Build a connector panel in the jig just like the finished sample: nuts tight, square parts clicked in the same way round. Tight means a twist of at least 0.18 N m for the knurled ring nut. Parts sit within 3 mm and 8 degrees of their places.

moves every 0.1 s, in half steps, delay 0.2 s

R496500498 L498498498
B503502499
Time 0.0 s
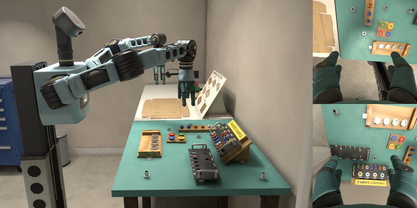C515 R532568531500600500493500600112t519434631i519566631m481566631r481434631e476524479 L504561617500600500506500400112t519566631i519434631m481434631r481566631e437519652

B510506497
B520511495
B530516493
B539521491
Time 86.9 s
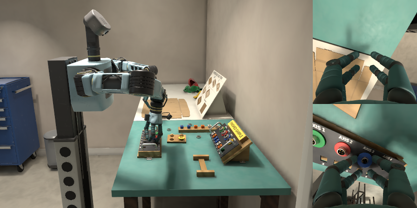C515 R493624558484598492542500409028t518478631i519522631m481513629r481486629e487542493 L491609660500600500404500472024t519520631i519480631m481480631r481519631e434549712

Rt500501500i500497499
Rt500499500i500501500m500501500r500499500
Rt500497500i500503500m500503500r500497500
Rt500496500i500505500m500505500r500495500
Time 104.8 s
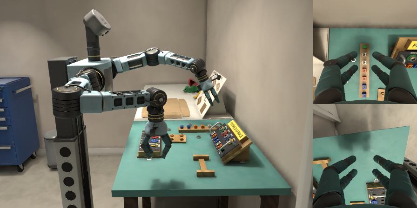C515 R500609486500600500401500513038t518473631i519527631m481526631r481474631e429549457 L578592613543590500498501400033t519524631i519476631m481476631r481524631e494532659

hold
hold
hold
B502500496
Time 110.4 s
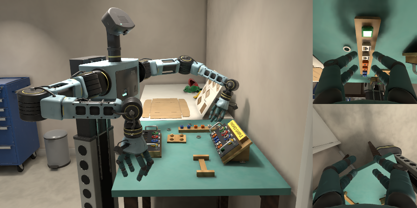C515 R482609449500600500414500551038t518473631i519527631m481526631r481474631e405548450 L581620614458591501500501400033t519524631i519476631m481475631r481524631e542545651

L498500500498500492500
L502502500499500482500
L506506502500502462500
L510508500500502442500
L516506501499502422500
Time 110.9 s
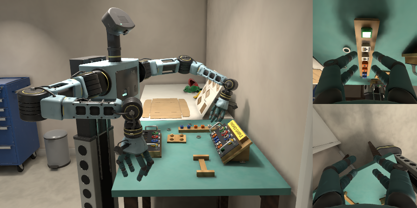C515 R482609449500600500414500551038t518473631i519527631m481526631r481474631e405548450 L582621614464593501500500400033t519524631i519476631m481475631r481524631e541544653

L518502497496502412500
L518496493496502410500
L514490491495502418500
L510486490495502436500
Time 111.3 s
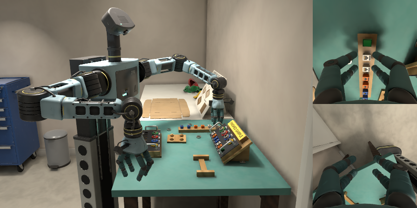C515 R482609449500600500414500551038t518473631i519527631m481526631r481474631e405548450 L585622614505600502499502400033t519524631i519476631m481475631r481524631e534543664

L506488494496502454500
L504492498497502474500
hold
hold
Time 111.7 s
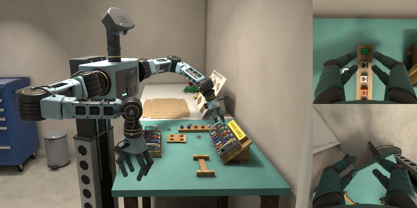C515 R482609449500600500414500551038t518473631i519527631m481526631r481474631e406548450 L588620613539592500498500400033t519524631i519476631m481475631r481524631e526545673

L498500500500500498500
hold
hold
hold
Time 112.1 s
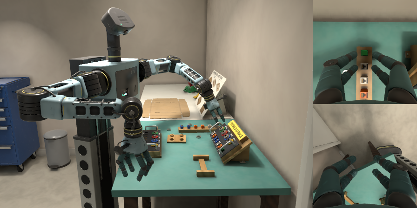C515 R482609449500600500414500551038t518473631i519527631m481526631r481474631e406548450 L589620613542591499498500400033t519524631i519476631m481475631r481524631e525546674

L498506504
L498514504
L498524506500498500500
L498530504
L498526504
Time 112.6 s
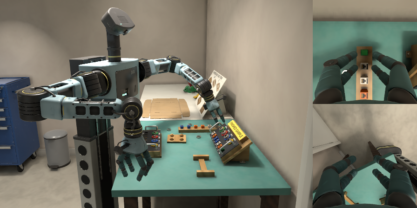C515 R482609449500600500414500551038t518473631i519527631m481526631r481474631e406548450 L588621613542591499498500400033t519524631i519476631m481475631r481524631e525546674

L498520502
hold
hold
L498502502
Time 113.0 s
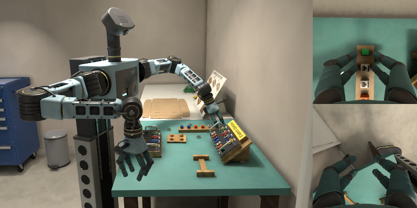C515 R482609449500600500414500551038t518473631i519527631m481526631r481474631e405548450 L588625613542591500499500400033t519524631i519476631m481475631r481524631e526547673

Lt500496500i500505500m500505500r500496500
hold
Lt500496500i500505500m500505500r500496500
Lt500496500i500505500m500505500r500496500
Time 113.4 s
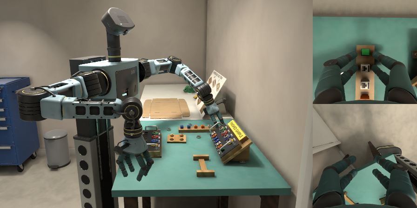C515 R482609449500600500414500551038t518473631i519527631m481526631r481474631e405548450 L588626614542591500499500400031t519524631i519476631m481476631r481524631e526547673

Lt500496500i500505500m500505500r500496500
Lt500496500r500496500
Lt500499500i500504499m500504499r500496499
Lt500493498i500513495m500513495r500487496
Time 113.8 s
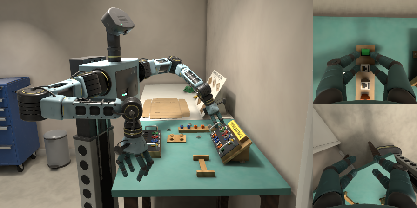C515 R482609449500600500414500551038t518473631i519527631m481526631r481474631e405548450 L588626614542591500499500400020t519518631i519482631m481482631r481519631e526547673

L500498500t500488495i500520490m500521490r500479491
L500492500t500489495
L498484500t500504502i500491503m500500501r500498500
L498470502m500500501
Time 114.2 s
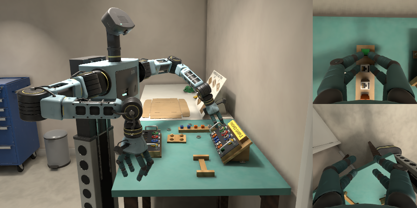C515 R482609449500600500414500551038t518473631i519527631m481526631r481474631e406548450 L588626614542591500499500400001t519511629i519494627m481484631r481517631e526547673

L498456502t500506503i500488505r500498501
L498444502r500497500
L498440500m500503500r500496500
L498448500m500504499
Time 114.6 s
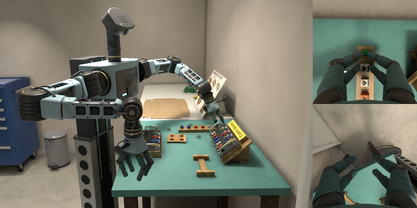C515 R482609449500600500414500551038t518473631i519527631m481526631r481474631e405548450 L588622614542591500499500400011t519514631i519487630m481482632r481518631e525546674

L498460500r500496499
Lr500495498
L500488500m500505498
hold
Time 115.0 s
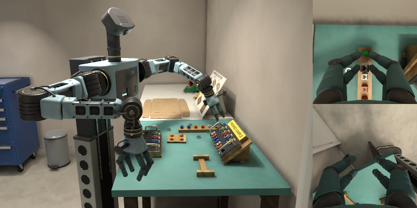C515 R482609449500600500414500551038t518473631i519527631m481526631r481474631e406548450 L588614614542591500499500400015t519515631i519485631m481482632r481517632e523546675

Lm500506498
L498498502m500506498r500495498
Lm500507498r500494498
B499500503
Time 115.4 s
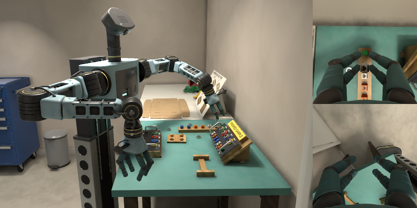C515 R482609449500600500414500551038t518473631i519527631m481526631r481474631e406548450 L588613613542591500499500400015t519515631i519484631m481482632r481517632e523546675

B496499512
Lm500507498r500493498 B492497525
Lm500508498 B488495538
B484493550
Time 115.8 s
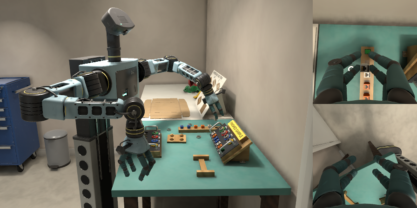C515 R484609450500600500413500549038t518473631i519527631m481526631r481474631e407548450 L587613617542591501501500400015t519515631i519484631m481483632r481517631e521546677

Lm500508497 B481492560
Lm500508497 B479491568
Lm500509497r500492497 B478490573
B477489575
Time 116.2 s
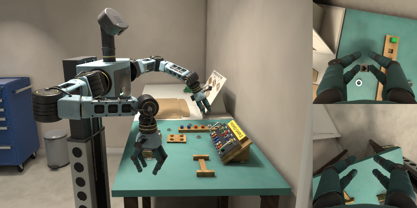C515 R495609459500600500406500535038t518473631i519527631m481526631r481474631e417549447 L570612640542591507517500401015t519515631i519484631m481483632r481517632e498546687

Lr500491497 B477489575
Lm500509497 B477490574
B479491569
Lr500490497 B481492562
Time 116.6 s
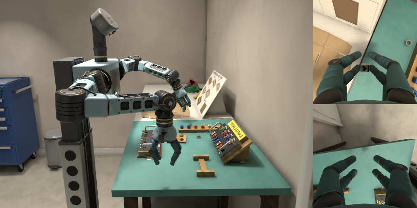C515 R509609473500600500401500513038t518473631i519527631m481526631r481474631e436548444 L541612667539591516539500408015t519515631i519484631m481483631r481517631e461546697

B484493553
Lm500510496 B487494542
B491496529
Lr500489496 B495498515
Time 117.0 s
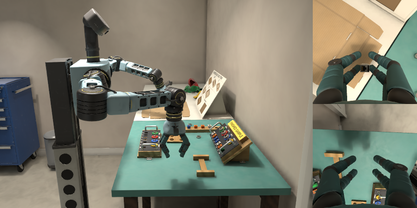C515 R517609487500600500400500495038t518473631i519527631m481526631r481474631e452548446 L515612684536591523554500416015t519515631i519484631m481483631r481517631e429546699

hold
Lm500511496
hold
Lr500488496
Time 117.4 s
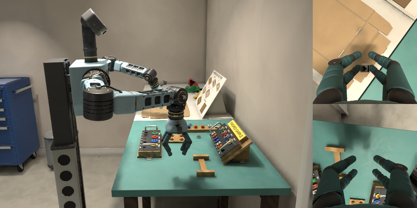C515 R519609490500600500400500491038t518473631i519527631m481526631r481474631e456548447 L509612686535591524558500418015t519515631i519484631m481483631r481517631e419546698

hold
hold
hold
Lm500512496
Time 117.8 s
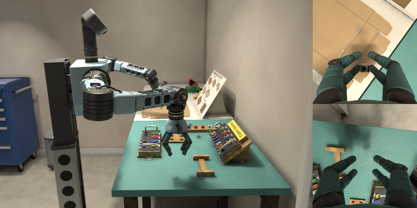C515 R519609490500600500400500491038t518473631i519527631m481526631r481474631e456548447 L509612686535591524558500418015t519515631i519484631m481483631r481517631e419546698

Lr500487495
hold
hold
L496486494500504500500m500513496
L497472486500508500500r500487495
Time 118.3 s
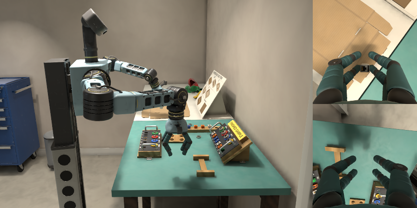C515 R519609490500600500400500491038t518473631i519527631m481526631r481474631e456548447 L509612686534591524558500418015t519515631i519484631m481483631r481517631e419546698

L491458466500522500500
L488452441500538500500r500486495
L480456409500558500500m500514495
L475464381500576500500
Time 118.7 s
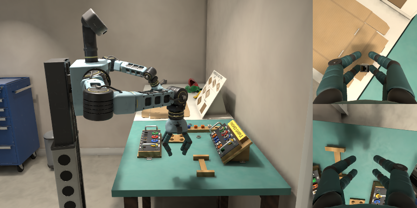C515 R519609490500600500400500491038t518473631i519527631m481526631r481474631e456548447 L509609684536591523554500416015t519515631i519484631m481483632r481516631e418545698

L470478357500592500500
L467488342498600500500
L465496336498606500500
L461500334498608502500m500515495r500485495
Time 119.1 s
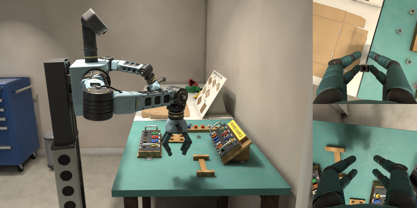C515 R519609490500600500400500491038t518473631i519527631m481526631r481474631e456548447 L506603667542591509519501402015t519515631i519484631m481483632r481516631e416546698

L459500334498608500500e560480493
L455500332498608500500m500515494e577470489
L453500334498608500500
L451500336498608502500
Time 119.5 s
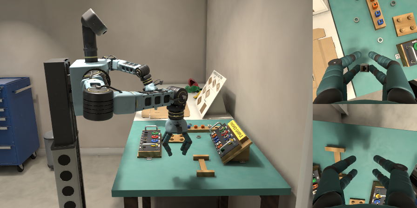C515 R519609490500600500400500491038t518473631i519527631m481526631r481474631e456548447 L500602640539591485461501408015t519515631i519484631m481483632r481516631e421544698

L451502338498606502500m500515494
L450506344498602502500r500484494
L454520360496592502500m500516494
L459536380496580502500
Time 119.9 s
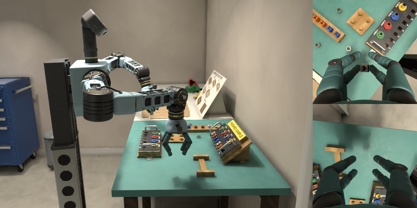C515 R519609490500600500400500491038t518473631i519527631m481526631r481474631e456549447 L493603612523591466416501446015t519515631i519484631m481484632r481517632e438539694

L468552411496560500500
L477562437496542500500m500516493r500484493e566522455
L484560463498526500500
L489552480498516500500r500483493
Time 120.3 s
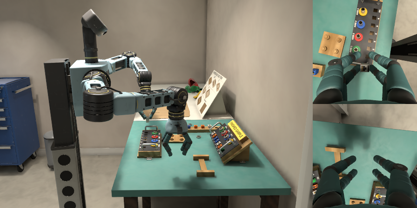C515 R519609490500600500400500491038t518473631i519527631m481526631r481474631e456549447 L486607592504591459401500490015t519515631i519484631m481484632r481517632e457538684

L492538492
L494524498
L498514500m500517493
L498508500r500483493
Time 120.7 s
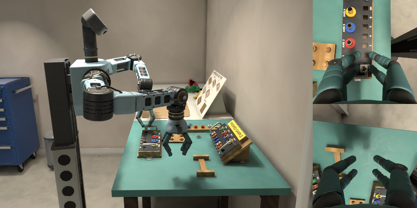C515 R519609490500600500400500491038t518473631i519527631m481526631r481474631e456548447 L484616587499591458400500502015t519515631i519484631m481484631r481516631e463542679

hold
hold
hold
hold
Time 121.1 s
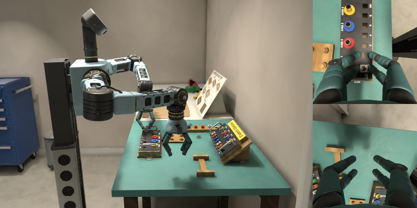C515 R519609490500600500400500491038t518473631i519527631m481526631r481474631e456548447 L484618586499591458400500502015t519515631i519484631m481484631r481516631e464543679

Lr500482492
hold
L498500504m500518492
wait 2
Lr500482492
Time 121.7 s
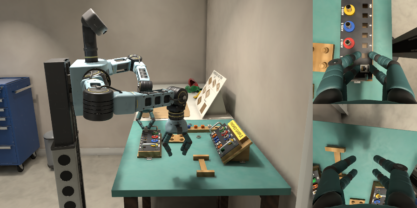C515 R519609490500600500400500491038t518473631i519527631m481526631r481474631e456548447 L484618587499591458400500502015t519515631i519484631m481484631r481516631e464543679

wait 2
L498500502r500481492
L498504502500498500500m500519492
L496508502
L496512502
L496512502500498500500
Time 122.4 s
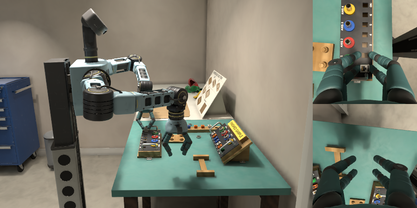C515 R519609490500600500400500491038t518473631i519527631m481526631r481474631e456548447 L484619587499591458400500502015t519515631i519484631m481484631r481516631e463543679

hold
L498504502
L498502502
hold
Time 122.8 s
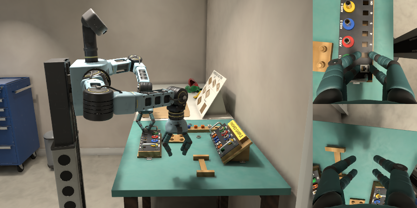C515 R519609490500600500400500491038t518473631i519527631m481526631r481474631e456548447 L484621587499591458400500501015t519515631i519484631m481484631r481516631e464544679

Lm500520491r500480491
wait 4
L498504500
L498508500
L498512502m500521491
L498512502t500507500i500494500m500514492r500486492
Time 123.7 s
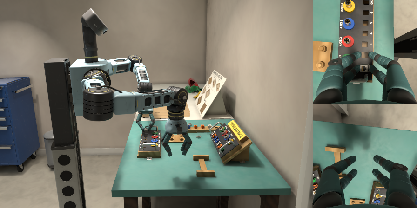C515 R519609490500600500400500491038t518473631i519527631m481526631r481474631e456548447 L484621587499591458400500501015t519515631i519484631m481484631r481516631e464544679

Lt500509500i500491500m500510493r500490493
Lm500509494r500491494
Lm500508495r500493495
Lm500506497r500494497
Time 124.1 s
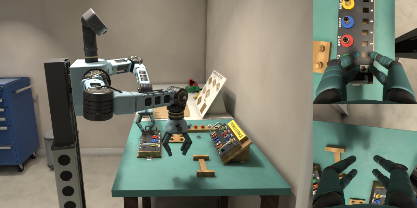C515 R519609490500600500400500491038t518473631i519527631m481526631r481474631e456548447 L484623587499591458400500501024t519521631i519480631m481483630r481516630e464545679

Lm500505497r500495497
Lm500504498r500496499
Lm500502499r500498499
Lm500501500r500499500
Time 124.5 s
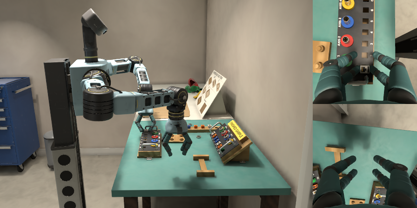C515 R519609490500600500400500491038t518473631i519527631m481526631r481474631e456548447 L484623587499591458400500501033t519524631i519476631m481483628r481517628e464545678

L496492502m500500501r500500501
L494482502m500499501r500501501
L484478501m500498501r500502501
L474478501m500497501r500503501
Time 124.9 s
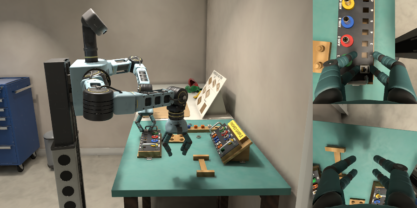C515 R519609490500600500400500491038t518473631i519527631m481526631r481474631e456548447 L484623587499591458400500501033t519524631i519475631m481482629r481518629e464545679

L466488503m500496501r500505501
L466498503m500496501r500505501
L474508503m500496501r500504501
L484514501
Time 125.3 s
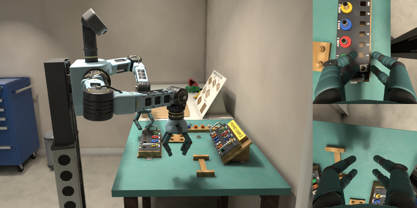C515 R519609490500600500400500491038t518473631i519527631m481526631r481474631e456548447 L481620587500591458400500500033t519524631i519475631m481479630r481521630e463544680

L492514502
L494514502
hold
Lm500503500
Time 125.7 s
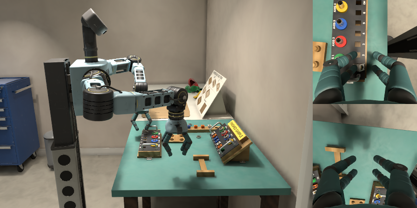C515 R519609490500600500400500491038t518473631i519527631m481526631r481474631e456548447 L478621587500591458400500501033t519524631i519475631m481474631r481524631e462544680

Lm500505500
hold
L496504500m500506500
Lm500507500
Lm500507500
L498500500m500508500
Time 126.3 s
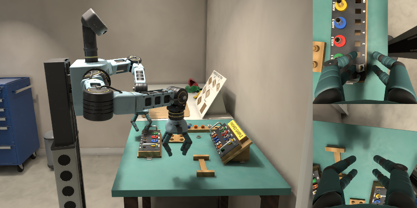C515 R519609490500600500400500491038t518473631i519527631m481526631r481474631e456548447 L478622587500591458400501501033t519524631i519475631m481472631r481524631e462545680

L502496500
L506488500m500508499
L508478500500496500500m500508499
L508466500502492500500e500476498
L508466502508476500500m500499500
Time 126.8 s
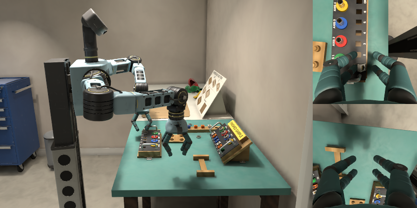C515 R519609490500600500400500491038t518473631i519527631m481526631r481474631e456548447 L479621587500591458400500501033t519524631i519475631m481476632r481524631e462544680

L508472504516454503500m500496500
L506484506522432505500m500495500
L504492506528416507500
L500496506530406511500t500498499i500503499m500504499r500497499
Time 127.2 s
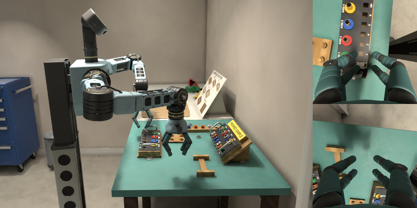C515 R519609490500600500400500491038t518473631i519527631m481526631r481474631e456548447 L481616587504592462401500489033t519524631i519475631m481479631r481524631e463541679

L496498506529400515500t500491497i500514496m500516495r500486496e549482436
L492498506523398517500t500497499i500505499m500505499r500495499
L484502507515396515500t500490497i500516495m500515495r500484495
L474508509510396510500t500501501i500501501m500499501r500499501
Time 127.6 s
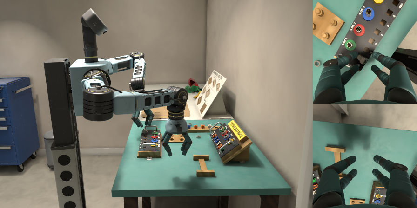C515 R519609490500600500400500491038t518473631i519527631m481526631r481474631e456548447 L481615589512598482418499443027t519522630i519479630m481481630r481521630e470538671

L466514509504396502500t500503502i500495502m500493502r500505502
L466516507500406498500e515514477
L472514503498424496500i500493502m500492502r500507502e513510481
L480510501498448498500
